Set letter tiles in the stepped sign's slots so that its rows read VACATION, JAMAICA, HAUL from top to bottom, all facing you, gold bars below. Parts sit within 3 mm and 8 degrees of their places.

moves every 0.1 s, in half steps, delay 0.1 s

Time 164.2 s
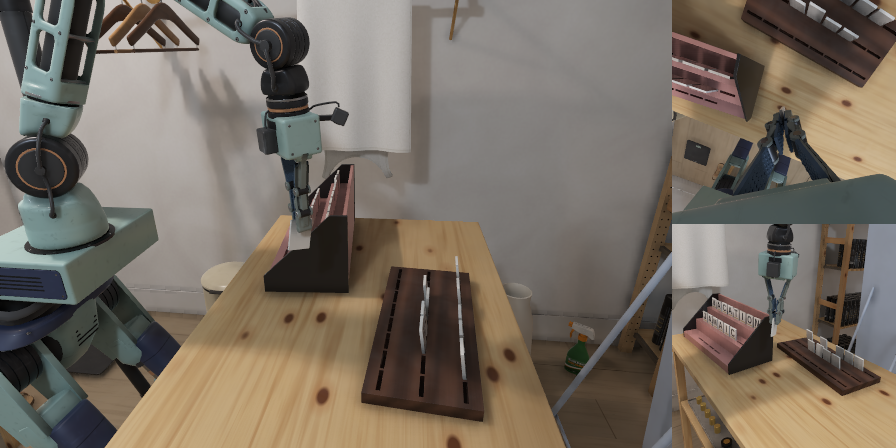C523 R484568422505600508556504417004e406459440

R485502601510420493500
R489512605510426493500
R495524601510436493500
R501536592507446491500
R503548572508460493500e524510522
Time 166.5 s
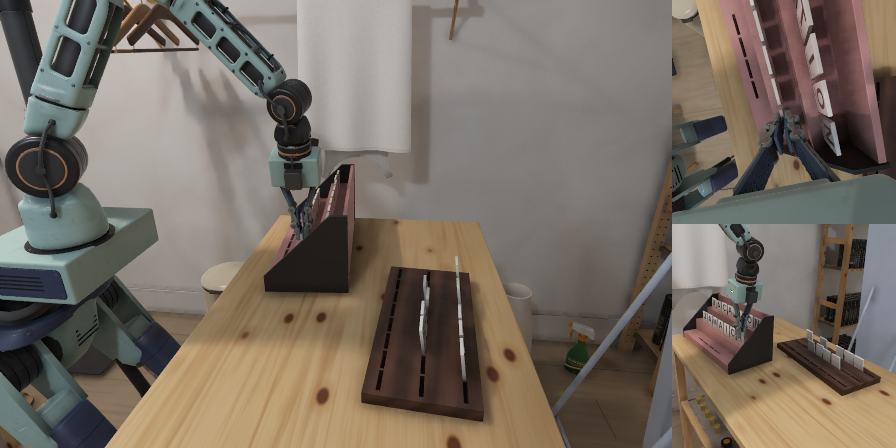C523 R481591460501598521600500493004e414463446

hold
hold
R500500500500500500510
R500500500500500500509
hold
hold
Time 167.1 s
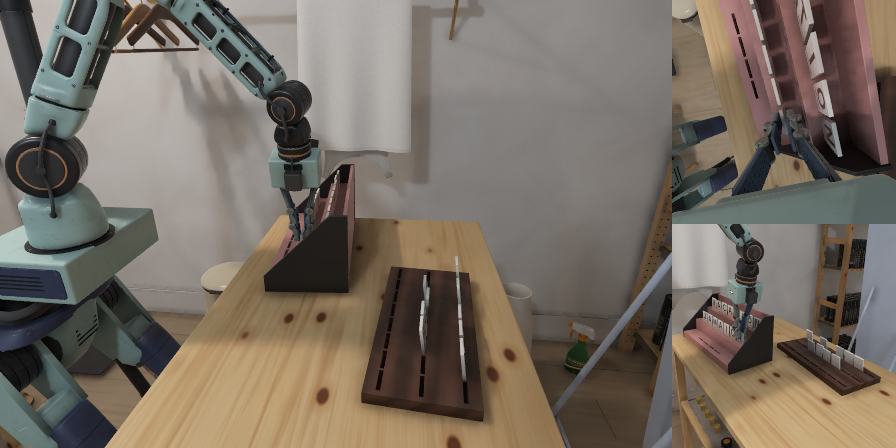C523 R481591460501598521600500493016e414463446

hold
R500498500
R500492500
R500484500
R500468500500502500500
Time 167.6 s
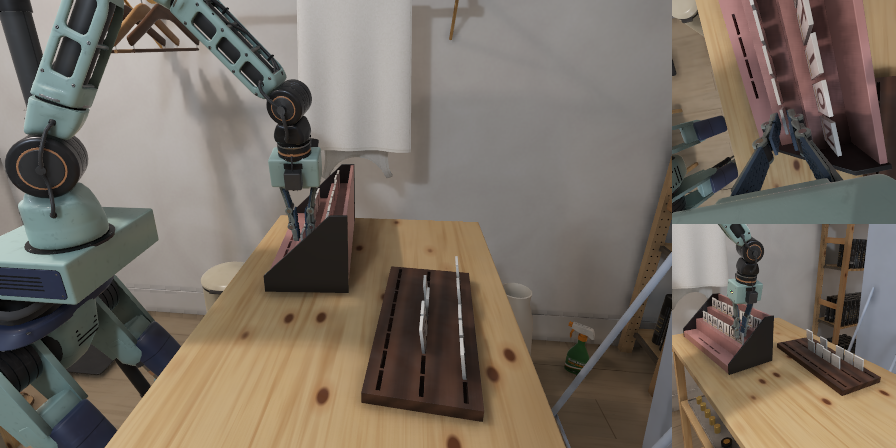C523 R481590460502598521600500493015e414463445

R500446498500504500500
R505426488500514502500
R514416469498530506500
R525426450497548512500
R534448437495568516500
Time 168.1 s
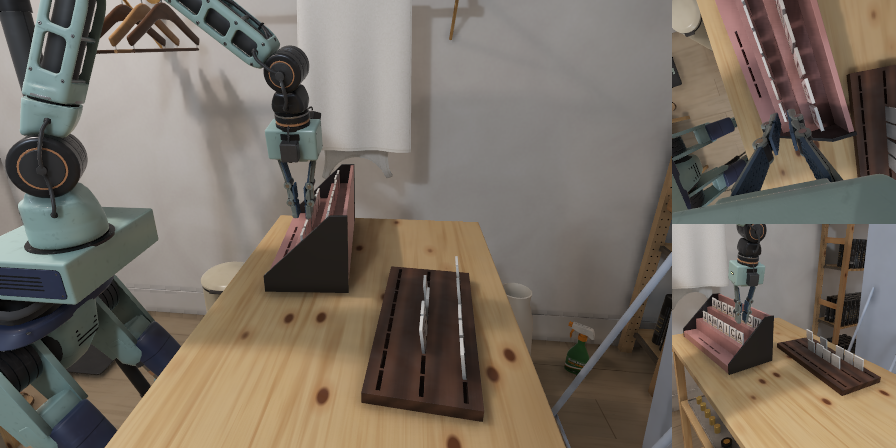C523 R482574456503598520598501481015e405459443

R541472433495582516500e527512512
R544492437493586517500
R544504443493588515500
R544514449493588513500
R543518453495588510500
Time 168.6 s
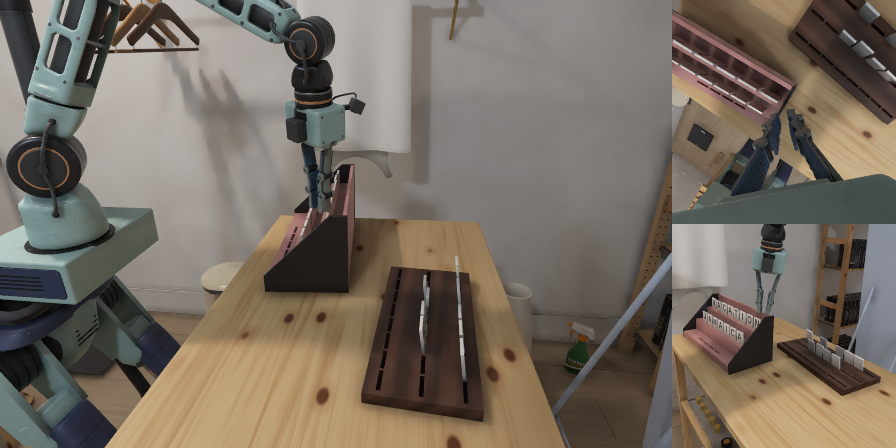C523 R493567440501599514558511419015e413463445

R545522457493588511500
R547526461493590509516e554540526
R550530464492590507500e554544528
R550530468492590507500e556550524
R552532468494590504500e556554520
